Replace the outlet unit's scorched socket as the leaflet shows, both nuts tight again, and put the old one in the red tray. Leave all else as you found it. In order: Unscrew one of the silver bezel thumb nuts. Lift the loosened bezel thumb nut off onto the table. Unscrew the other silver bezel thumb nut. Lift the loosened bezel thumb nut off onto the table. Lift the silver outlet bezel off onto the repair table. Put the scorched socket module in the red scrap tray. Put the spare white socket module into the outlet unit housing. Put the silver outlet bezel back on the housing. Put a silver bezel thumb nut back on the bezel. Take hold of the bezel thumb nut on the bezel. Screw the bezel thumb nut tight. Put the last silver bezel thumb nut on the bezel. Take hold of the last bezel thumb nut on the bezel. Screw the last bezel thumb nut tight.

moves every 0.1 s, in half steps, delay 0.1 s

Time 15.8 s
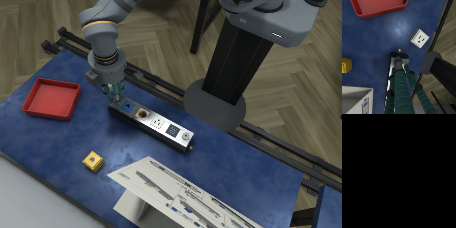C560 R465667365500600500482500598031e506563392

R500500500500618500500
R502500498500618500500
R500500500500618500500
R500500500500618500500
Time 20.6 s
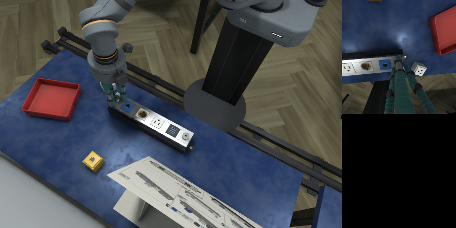C560 R465667365500600500400500505031e506562394

R500500500500618500500
R498500502500618500500
R502500498498618498500
R502500498498618500500
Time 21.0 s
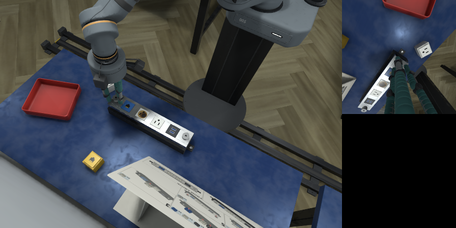C560 R465667365500600500442500581031e506563393

R500500502500618500500
R500500502500616500500
R498500500500616500500
R500500498500618500500
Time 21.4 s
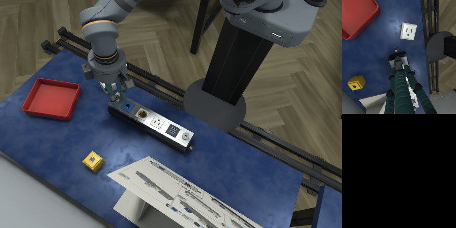C560 R465667365500600500527500596031e507563392

R500500500500618500500
R500500500500618500500
R500500500498618500500
R500502500500618500500
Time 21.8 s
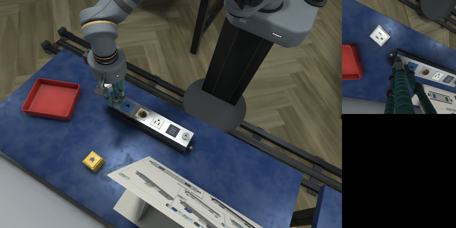C560 R465667365500600500592500539031e509563390

R500500500500616500500
R500500500500616500500
R500500500500602500486
R502500500500520500500
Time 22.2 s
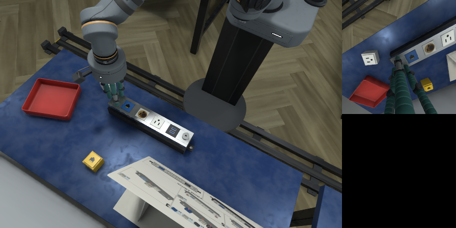C560 R465667365500600500590500457030e510565389

R500500500500430500500
R500500500500388502500
R500498500500380502500
R500498500502382500500
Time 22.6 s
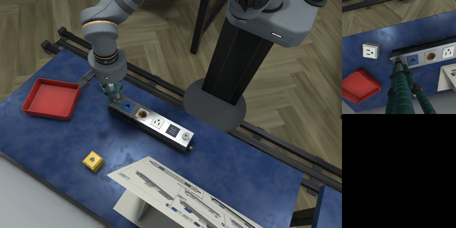C560 R465667365500600500597500524022e509563390

R500498500502382500500
R500498500500382500500
R500498500500382500500
R500498500500382500500
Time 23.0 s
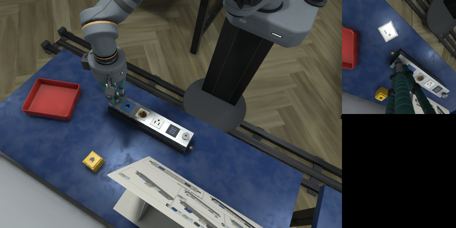C560 R465667365500600500542500591022e508563391

R500498500500382500500
R500498500500382502500
R500498500500382502500
R500498500500382500500
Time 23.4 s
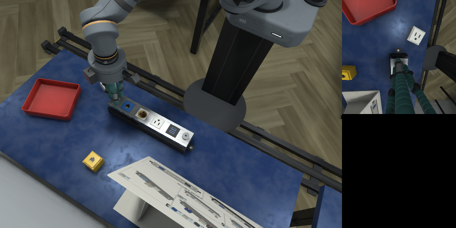C560 R465667365500600500455500589022e507562393

R500496498500382500500
R500496498500382502500
R500496498500382502500
R500496498500382502500
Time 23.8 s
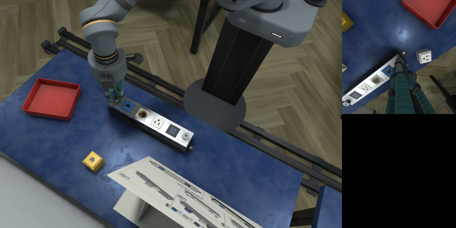C560 R465667365500600500402500521022e506562394

R500496498500382502500
R500496498500382502500
R500496498500382502500
R500496498500382502500
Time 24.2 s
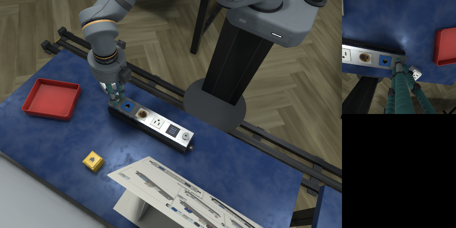C560 R465667365500600500422500437022e505563396

R500496498500382502500
R500496498500382502500
R500496498500390502500
R500496498500432502500
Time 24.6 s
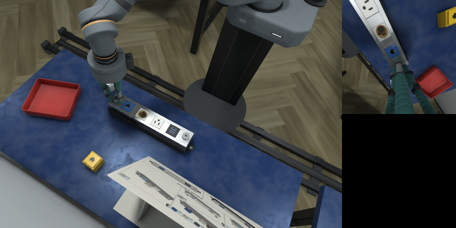C560 R465667365501600500499500400022e504564397

hold
hold
R500496500498500500500
hold
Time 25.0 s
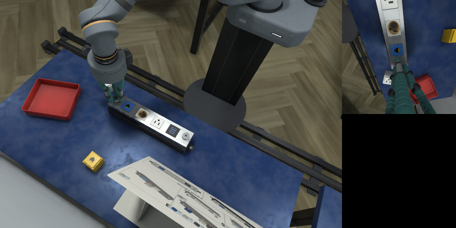C560 R465667365500600500509500400022e505564397

hold
R500498498500550500510
R500498498500600500509
R502500500500618500500
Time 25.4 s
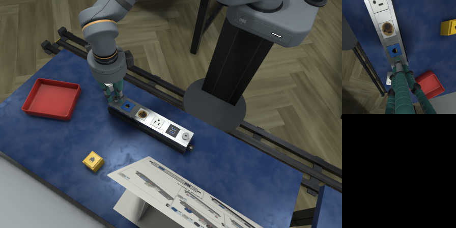C560 R464667365500600500473500404029e505563396

R502502502500618500500
R500502502500618500500
R500502502498618498500
R500500500498618498500
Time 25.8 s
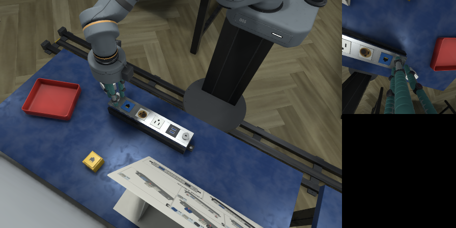C560 R465667365500600500408500461031e505563395

R500500500500618500500e500500500
R500500500500618500500
R498500502500618500500
R500500500500618498500
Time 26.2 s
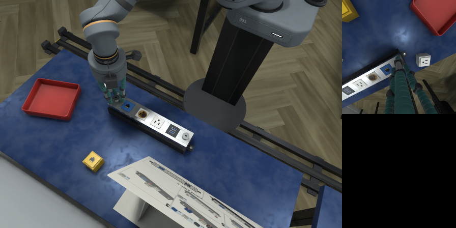C560 R464667365500600500412500548031e506562394

R502500498500618498500
R500500500500618500500
R500500500500618500500
R500500500498616500500
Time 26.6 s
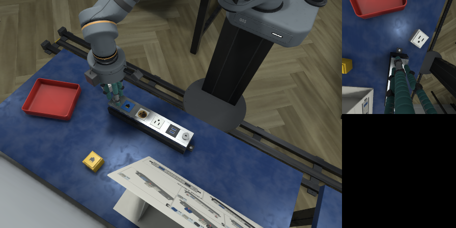C560 R465667365500600500483500598031e506563393

R500500500500616500500
R500500500500618500500
R500500500500618500500
R500500500500618500500
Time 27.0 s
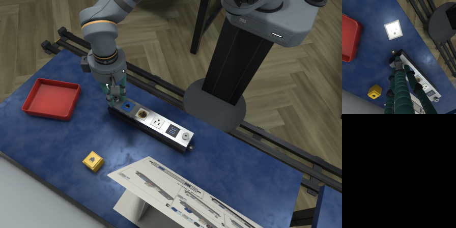C560 R465667365500600500566500575031e508563391

R500500500500618500500
R500500500500618500500
R500500500500618500500
R500500500500618500500
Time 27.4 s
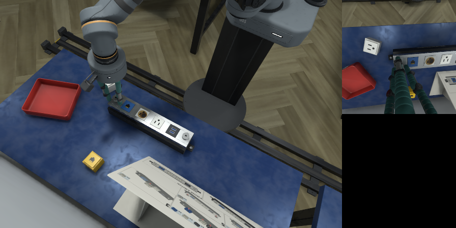C560 R465667365500600500600500495031e509564390

R500500500500600500486
R500500500500518500500
R500500500502430502500
R498498500502390502500
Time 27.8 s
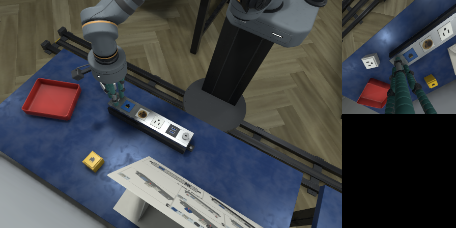C560 R465667365500600500598500479024e510564389

R500498500500382500500
R500498500500380500500
R500498500500380500500
R500498500500382500500
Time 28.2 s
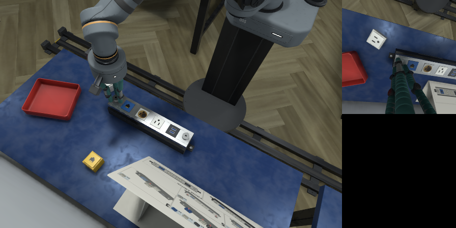C560 R465667365500600500577500564023e508563391

R500498500500382500500
R500498500500382500500
R500498500500384502500
R500498500500382502500
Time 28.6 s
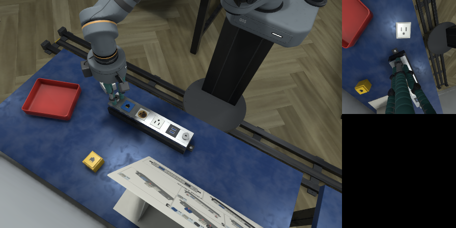C560 R465667365500600500499500600023e507562392

R500496500500382502500
R500496500500382500500
R500496500502382500500
R500496500500382502500
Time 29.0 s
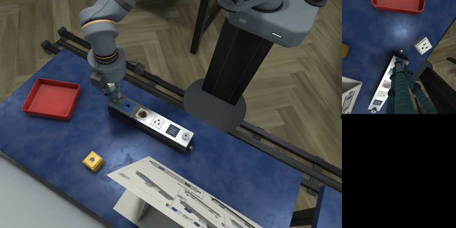C560 R465667365500600500421500561023e506562394

R500496500500382502500
R500496500500382502500
R500496500500382502500
R500496498500382502500
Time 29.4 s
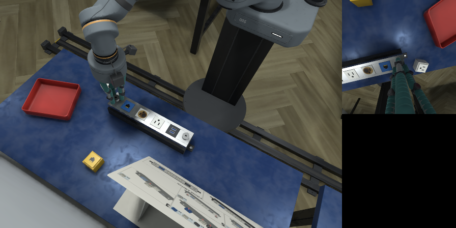C560 R465667365500600500403500476023e505563395

R500496498500382502500
R500496498500382502500
R500496498500382502500
R500494498500382502500
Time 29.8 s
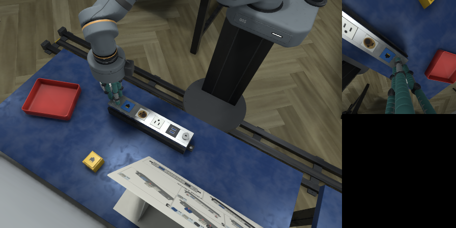C560 R465667365500600500458500409023e505563396

R500498500500390502500
R500502502500432500500
R500502502
hold
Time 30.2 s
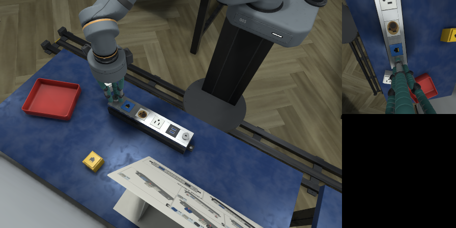C560 R464666365500600500509500400023e505563397

R502500500500500500500
R502496500500502500500
R502478500500512500500
R503460493500528500500
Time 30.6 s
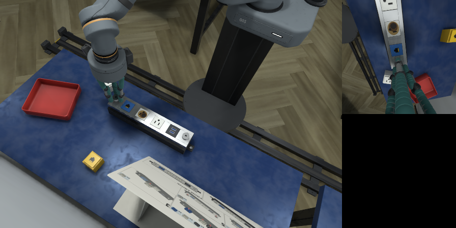C560 R465665365500600500505500400023e505562398

R510452469500554500500
R519458443502576498500
R525482423502590498500
R528510417500598500500
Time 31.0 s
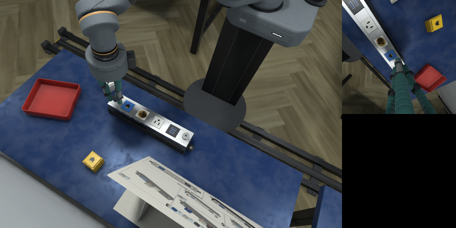C560 R468656354500600500454500411023e509562390

R526528419500600500500
R524538426500600500500
R520558439498600500500
R515574452498598502500
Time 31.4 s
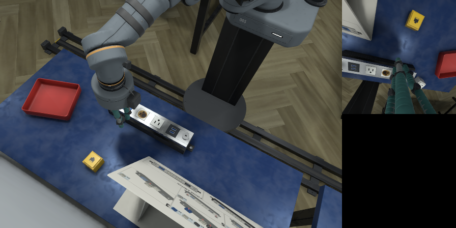C560 R474665338501600501405501468023e513573378

R508576470498586502500
R503572485498570500500
R499554494496548501500
R498536498498528500500
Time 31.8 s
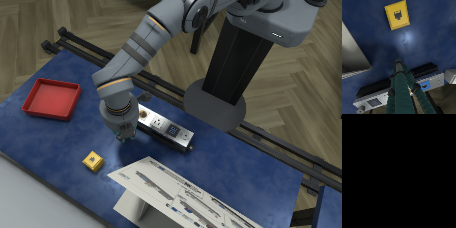C560 R475680333500600500402500521023e513584373

R498516500
hold
hold
hold
R498500502500500500514
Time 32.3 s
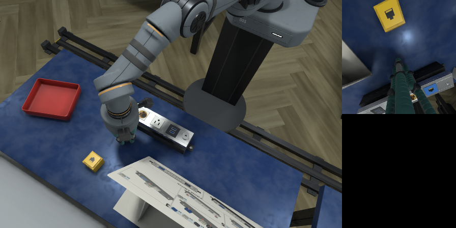C560 R475683333500600500403500525023e513586372

hold
R500500500
hold
hold
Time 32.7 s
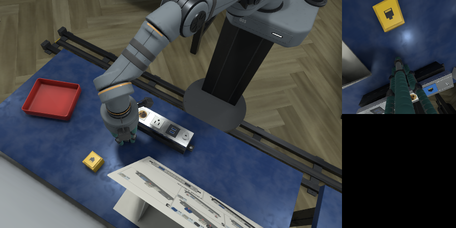C560 R475683334500600500403500526037e512586372

R500500500
R500488500498510500500
R500466500494528501500
R504446499484552499509e498424531
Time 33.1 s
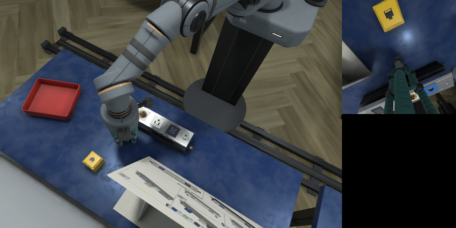C560 R475681333500600499405500531037e513581373

R509432496471576496500
R516428497465590491500
R528434496464594485500
R540446494465594479500
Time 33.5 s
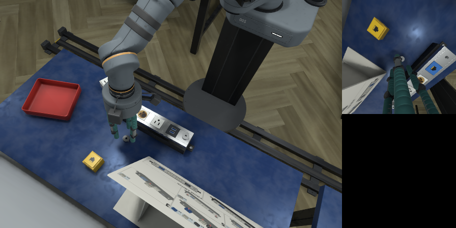C560 R478666332497598478438515577046e516559384

R546456497468594472500
R551466498473592467500
R556478497478592462500
R562486495485592458500
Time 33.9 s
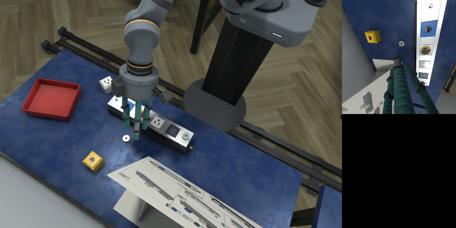C560 R488657332493591460508541591046e524547390

R562494495493592456500
R560498496499588457500
R559500498506582462500e558490466
R555500499513578465500e567496460
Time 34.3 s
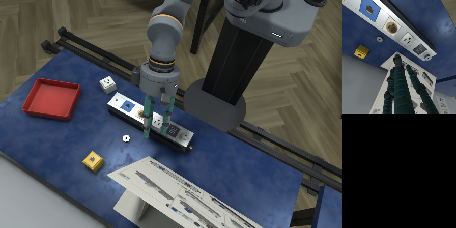C560 R501656331494591460574531559046e534542386

R555502499516572470500e565502460
R549502502519566476500e562508463
R548502504524566479500e560514463
R556502503529574480500e563524457
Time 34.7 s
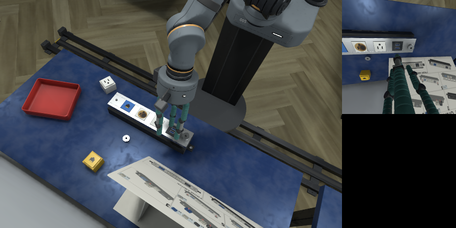C560 R511655330496596471598510520046e544543380

R560506502531578483500e558528453
R547518503531566490500
R527530503525550495500
R509524502514530497500
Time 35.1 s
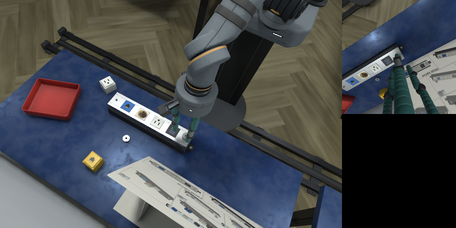C560 R524658331499600496593499463046e555550369

R502510502
hold
R500500500500500500500
hold
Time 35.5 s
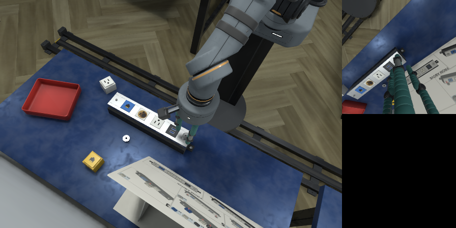C560 R524660332500600499589500455046e555551368

hold
hold
hold
R500520500500500500489
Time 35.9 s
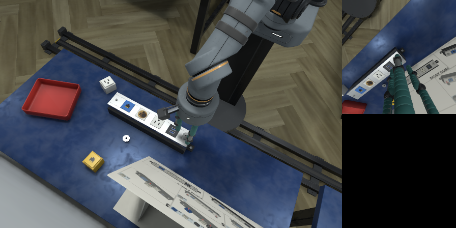C560 R524660331500600500589500454046e555551368

R500538500
R500540502
R500530500500500500472
R500516500
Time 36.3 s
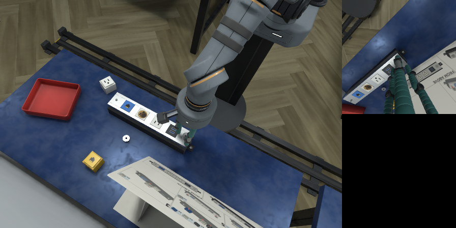C560 R524667332500600500589500454033e553555366

R500506500
hold
hold
hold
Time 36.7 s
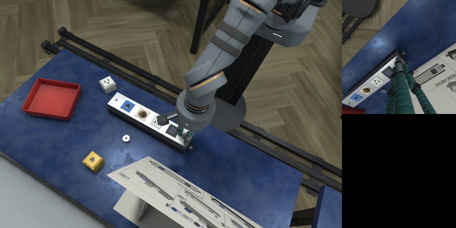C560 R524668332500600500589500454023e553556366

hold
hold
R500500500500450502500
R500500500500400502500
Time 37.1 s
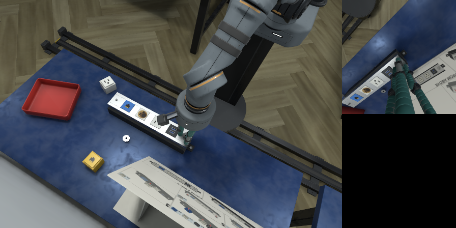C560 R524669332500600500591500459022e553555366

R500500500500384502500
R500500500500382502500
R500500500500382502500
R500500500500382500504
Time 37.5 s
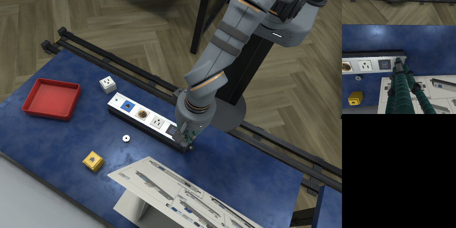C560 R524668332500600500590500544023e551554366

R500500500502382500500
R500500500500382502500
R500500500500382502500
R500500500500382500500
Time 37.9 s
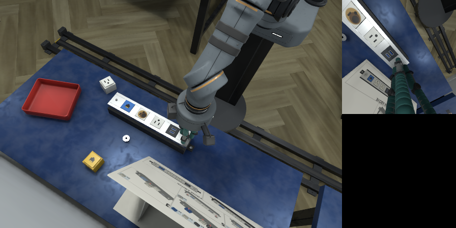C560 R524668332500600500522500598023e549553366

R500500500500382500500
R500500500500382500500
R500500500500384500500
R500500500500384502500
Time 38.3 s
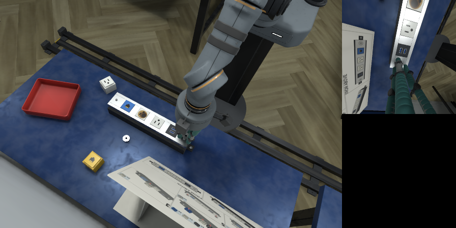C560 R524668332500600500437500578023e546552366

R500500500500382502500
R500500500500382502500
R500500500500382502500
R500500500500382502500
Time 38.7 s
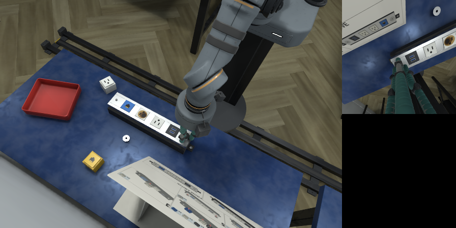C560 R524668332500600500400500500023e545551367

R500500500502382502500
R500500500502382502500
R500500500500382500500
R500500500500382500500
